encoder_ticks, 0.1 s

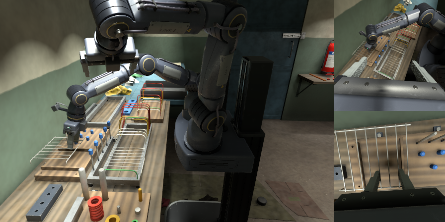R joints -38 79 -9 39 -17 64 42, 612 159 948, 24 0 -97, -1 -100 0, 46. L joints 26 -1 -10 77 33 104 -99, 364 350 1307, 28 -71 -64, -93 -37 0, 110. Torso joints 568. Base. Camera 180 951 1445, 4 -92 -39, -100 -4 0
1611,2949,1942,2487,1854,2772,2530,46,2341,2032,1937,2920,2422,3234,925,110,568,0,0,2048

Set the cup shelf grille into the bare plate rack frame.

1622,2858,1939,2581,1851,2760,2509,36,2341,2032,1937,2920,2422,3234,926,110,568,0,0,2048
